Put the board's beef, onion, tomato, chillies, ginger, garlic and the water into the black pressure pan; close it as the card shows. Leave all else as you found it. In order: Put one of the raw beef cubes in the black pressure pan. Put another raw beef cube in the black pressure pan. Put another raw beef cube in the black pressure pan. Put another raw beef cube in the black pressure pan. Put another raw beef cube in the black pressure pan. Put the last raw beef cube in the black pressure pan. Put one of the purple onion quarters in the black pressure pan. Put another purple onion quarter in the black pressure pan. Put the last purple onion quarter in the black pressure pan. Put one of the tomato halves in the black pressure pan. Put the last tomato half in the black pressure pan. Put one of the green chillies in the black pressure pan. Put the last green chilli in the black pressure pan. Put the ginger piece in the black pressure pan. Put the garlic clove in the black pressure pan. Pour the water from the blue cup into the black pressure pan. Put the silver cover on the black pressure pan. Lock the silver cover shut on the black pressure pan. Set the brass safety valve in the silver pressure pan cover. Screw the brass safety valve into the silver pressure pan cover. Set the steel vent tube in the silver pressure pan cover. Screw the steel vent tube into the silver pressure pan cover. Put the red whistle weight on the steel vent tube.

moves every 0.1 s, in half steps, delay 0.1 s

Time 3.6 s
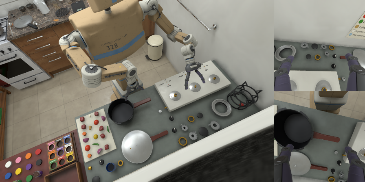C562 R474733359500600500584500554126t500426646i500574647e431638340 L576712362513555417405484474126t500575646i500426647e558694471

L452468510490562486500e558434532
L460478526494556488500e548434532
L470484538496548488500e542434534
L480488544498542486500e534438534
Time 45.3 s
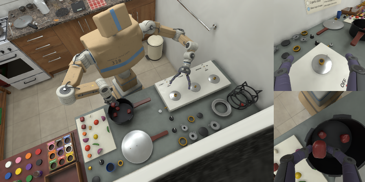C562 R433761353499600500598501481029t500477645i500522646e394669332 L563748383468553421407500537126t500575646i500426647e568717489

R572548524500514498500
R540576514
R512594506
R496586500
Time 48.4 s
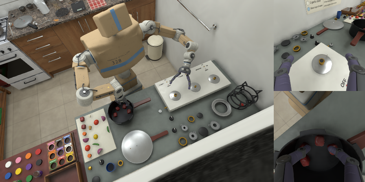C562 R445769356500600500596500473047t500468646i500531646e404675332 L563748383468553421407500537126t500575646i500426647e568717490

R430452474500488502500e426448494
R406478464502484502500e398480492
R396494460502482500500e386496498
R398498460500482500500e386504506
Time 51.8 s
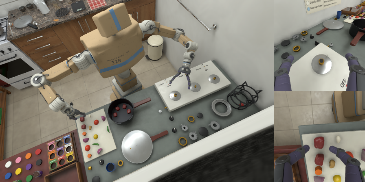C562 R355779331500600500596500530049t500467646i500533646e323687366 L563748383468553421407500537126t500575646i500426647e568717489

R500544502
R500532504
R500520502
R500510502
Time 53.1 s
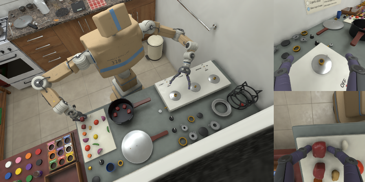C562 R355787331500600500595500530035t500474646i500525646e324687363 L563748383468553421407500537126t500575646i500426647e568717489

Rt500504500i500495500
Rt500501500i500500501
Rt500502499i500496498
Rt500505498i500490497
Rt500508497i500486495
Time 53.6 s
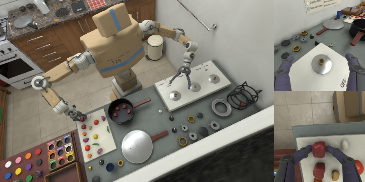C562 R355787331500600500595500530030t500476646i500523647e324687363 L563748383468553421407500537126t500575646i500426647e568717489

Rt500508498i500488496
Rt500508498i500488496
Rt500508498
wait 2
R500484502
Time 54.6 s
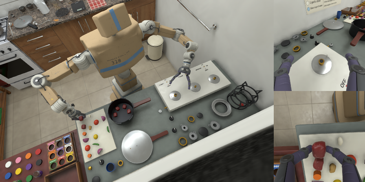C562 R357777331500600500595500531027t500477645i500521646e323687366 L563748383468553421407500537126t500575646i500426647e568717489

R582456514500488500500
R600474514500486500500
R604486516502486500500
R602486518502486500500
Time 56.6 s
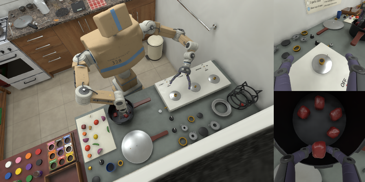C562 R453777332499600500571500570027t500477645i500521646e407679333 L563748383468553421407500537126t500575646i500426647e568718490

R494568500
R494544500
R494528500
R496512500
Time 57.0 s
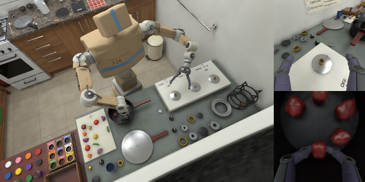C562 R453788332500600500572500570027t500477645i500521646e408687333 L563748383468553421407500537126t500575646i500426647e568718490

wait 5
R496496500
hold
R496498502
R496498502
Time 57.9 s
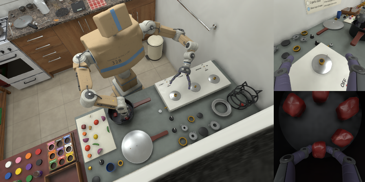C562 R453788332500600500572500570027t500477645i500521646e408687333 L563748383468553421407500537126t500575646i500426647e568718490

hold
Rt500506499i500491498
Rt500502499i500497499
Rt500499500i500501500
Rt500497500i500503500
Rt500496500i500504500
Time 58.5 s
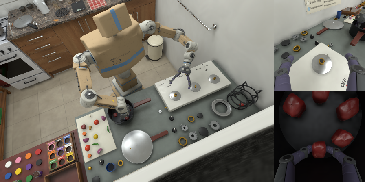C562 R453788332500600500572500570031t500475646i500523646e408687333 L563748383468553421407500537126t500575646i500426647e568718490

hold
Ri500503500
Rt500499500i500503500
R496496500t500499500
R496486500
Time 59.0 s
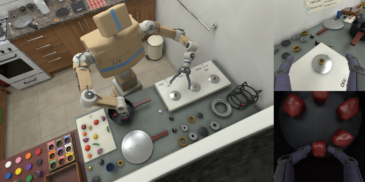C562 R452788332500600500572500570039t500472646i500528646e408687333 L563748383468553421407500537126t500575646i500426647e568718490

R498470502i500501500
R498442502
R496418502t500496500i500504500
R490404500500498500500e482436500
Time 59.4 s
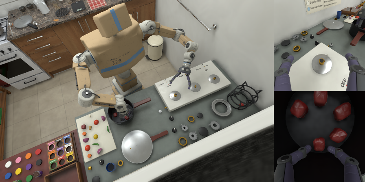C562 R452777332500600500571500570042t500471646i500529646e405680332 L563748383468553421407500537126t500575646i500426647e568718490

R478404500500494500500e474432502
R444432498502486502500e446454496
R412464494502478502500e420476492
R394486492500472500500e404490494
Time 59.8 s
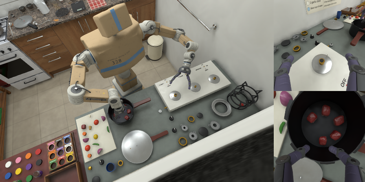C562 R442763331500600500564500577048t500468646i500532646e393669331 L563748383468553421407500538126t500575646i500426647e568718489

R390496492500470500500e400498500
R390500492502472502500e404498508
R392498492500472502500
R392498492500472502500
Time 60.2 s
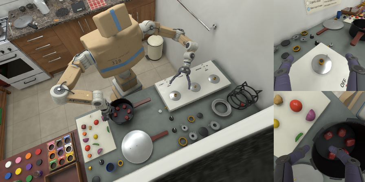C562 R418762329501600500546500589048t500468646i500532646e370669333 L563748383468553421407500538126t500575646i500426647e568718489

R390500492500472502500
R394510490500472500500
R398520486500472502500
R404532478500472502500
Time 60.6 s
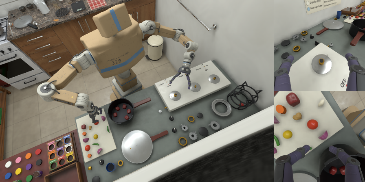C562 R395765326501600500526500596048t500468646i500532646e348674341 L563748383468553421407500537126t500575646i500426647e568718489

R408538474500472502500
R402526470498472502500
R402508468498472500500
R406500470498472500500
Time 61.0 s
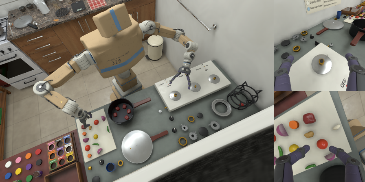C562 R375771319501600500506500600048t500468646i500532646e335681350 L563748383468553421407500538126t500575646i500426647e568718489

R416500474498476502500
R442498480498482502500
R466496488500488502500
R482496494
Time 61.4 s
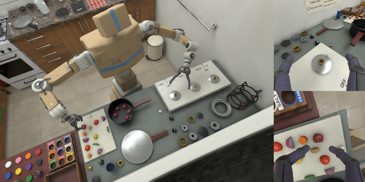C562 R361771315501600501492500600048t500468646i500532646e331684354 L563748383468553421407500537126t500575646i500426647e568718489

hold
hold
hold
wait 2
R504496504
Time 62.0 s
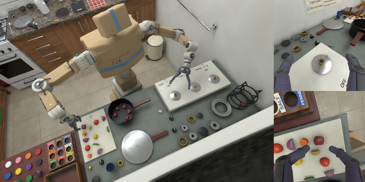C562 R360771314500600500492500600048t500468646i500532646e331684354 L563748383468553421407500537126t500575646i500426647e568718489

hold
hold
hold
R500508502498498500500
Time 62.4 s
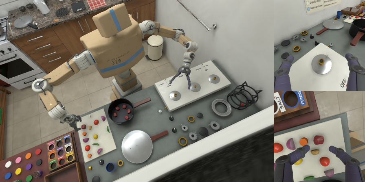C562 R361771315500600500492500600048t500468646i500532646e331684354 L563748383468553421407500537126t500575646i500426647e568718489

R500520500498496500500
R500534500500494500500
R500546500500492500500
R498550500
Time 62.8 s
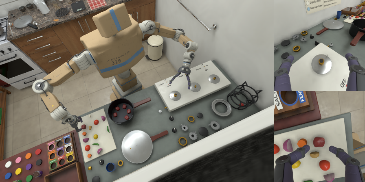C562 R361779314500600500487500599048t500468646i500532646e333684352 L563748383468553421407500537126t500575646i500426647e568718489

R498544502e510514490 Le500500494
R500532502
R500522502
R500508502
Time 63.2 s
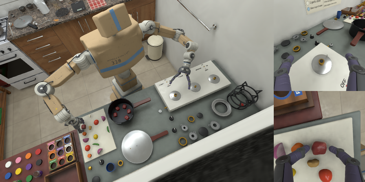C562 R361787314500600500487500599048t500468646i500532646e335687350 L563748383468553421407500537126t500575646i500426647e568718489

hold
hold
R500498502t500504500i500495500
hold
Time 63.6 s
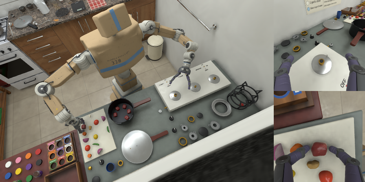C562 R361787314500600500487500599046t500468646i500531646e335687351 L563748383468553421407500537126t500575646i500426647e568718489

Rt500504500
Rt500504500i500495500
Rt500504500i500495500
Rt500504500
Rt500502500i500496499
Rt500505499i500491498
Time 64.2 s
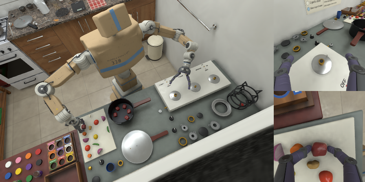C562 R361787314500600500487500599035t500474646i500525647e335687351 L563748383468553421407500537126t500575646i500426647e568718489

Rt500508498i500487496
hold
Rt500510497i500486496
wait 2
R500484502
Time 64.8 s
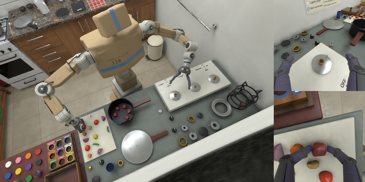C562 R361787314500600500487500599033t500475646i500524646e335687351 L563748383468553421407500537126t500575646i500426647e568718489

R500466502
R506442506500496500500
R520424510500490500500
R552436520500476500500
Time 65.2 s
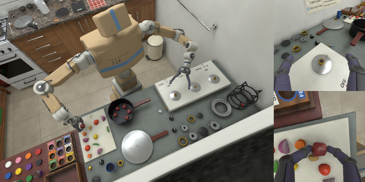C562 R363776315500600499483501599033t500475645i500524646e332685353 L563748383468553421407500537126t500575646i500426647e568718489

R582458530500464500500
R600476536502456500500
R602484538502454500500
R596476536500456500500
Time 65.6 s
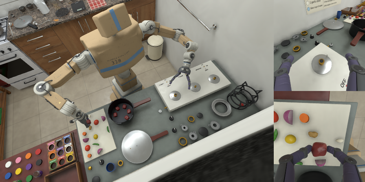C562 R382771322500600500455500589033t500475645i500524646e339683346 L563748383468553422407500537126t500575646i500426647e568718489

R596462536500456498500e564468458
R594456530502458498500e574452458
R594456524502458500500e586444460
R600470514502456500500e596456462
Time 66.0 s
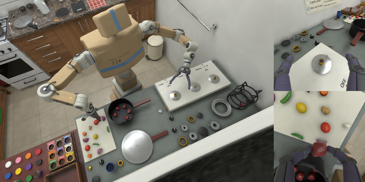C562 R403762328500600499428500570033t500475645i500524646e355674337 L563748383468553421407500537126t500575646i500426647e568718489

R604486506500456500500e604474466
R608494502500454498500e610482474
R606500500500456498500e608492482
R596522500500460498500e602508488
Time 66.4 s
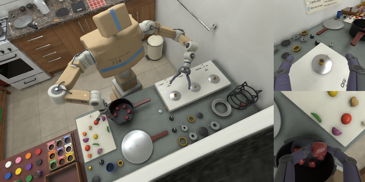C562 R426761328499600500409500542033t500475645i500524646e378669331 L563748383468553421407500537126t500575646i500426647e568718489

R578548500500468498500e588526492
R544574500500482498500e556554492
R514592500500492498500e528570492
R496588500
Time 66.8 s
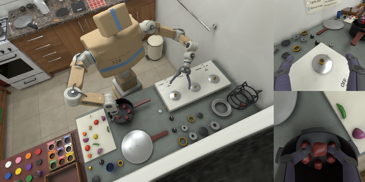C562 R438776328499600501403499526033t500475645i500524646e392679330 L563749383468553421407500537126t500575646i500426647e568718489

R492568500
R494546500
R496528500
R496514500
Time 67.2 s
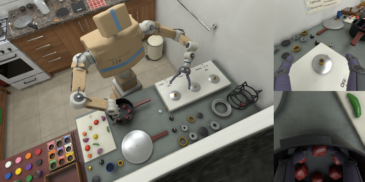C562 R438788328500600500403500526033t500475645i500524646e394686330 L563748383468553421407500537126t500575646i500426647e568718490

hold
hold
hold
hold
hold
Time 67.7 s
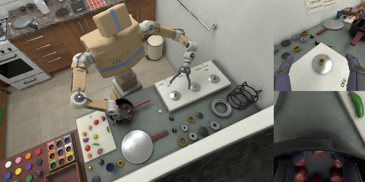C562 R438788328500600500404500526033t500475645i500524646e393687330 L563748383468553421407500537126t500575646i500426647e568718489

hold
R496498500
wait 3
Rt500504499i500493498
Rt500501500i500499500
Rt500498500i500502500
Rt500496500i500504500
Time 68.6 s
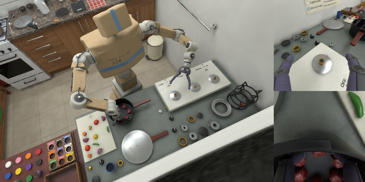C562 R437789328500600500404500526035t500474646i500526647e393687330 L563748383468553421407500537126t500575646i500426647e568718489

Rt500496500i500504500
hold
hold
Rt500499500i500502500
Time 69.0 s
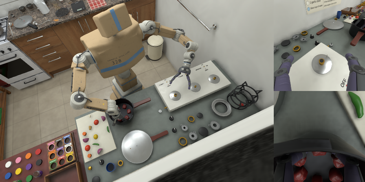C562 R437788328500600500404500526043t500470646i500530647e393687330 L563748383468553421407500537126t500575646i500426647e568718489

R498494502
R498484502t500499500
R498468500
R498450500
R496432502
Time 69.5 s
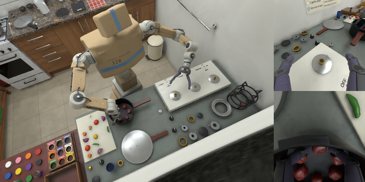C562 R438784328500600500404500526045t500469646i500531647e392683330 L563748383468553421407500537126t500575646i500426647e568718489

R496420502
R498418502
R498428500
R498444500
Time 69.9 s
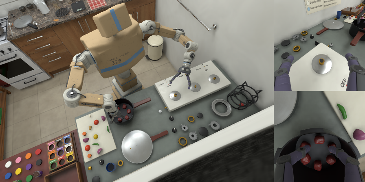C562 R437768328501600500404501526045t500469646i500531647e388674330 L563748383468553421407500537126t500575646i500426647e568718489

R498462502
R498478502
hold
hold
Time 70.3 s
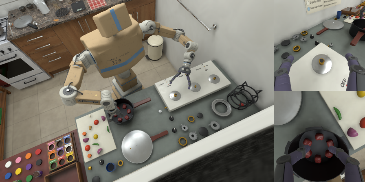C562 R437761328500600500404500526045t500469646i500531647e388670331 L563748383468553421407500537126t500575646i500426647e568718489

hold
hold
B500500501
B504499510
B510497524
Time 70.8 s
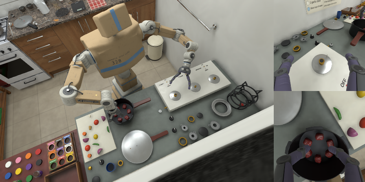C562 R439761328500600500403500525045t500469646i500531647e389671329 L564748384469553421407500536126t500575646i500426647e568718490

B513496532
B511497527
hold
hold
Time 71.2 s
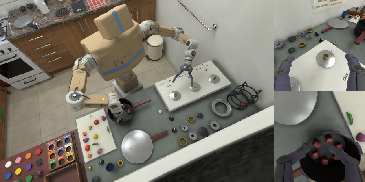C562 R449761323500600500402500518046t500469646i500531647e399671322 L570749388475553419405499530126t500575646i500426647e565718495

hold
hold
hold
hold
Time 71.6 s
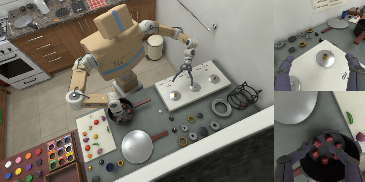C562 R448761323500600500402500519046t500469646i500531647e399671322 L569748388475553419405500530126t500575646i500426647e565718495

hold
hold
R488498496500502500500t500501500i500497500
R478500486500504500500t500505499i500492498e486492500
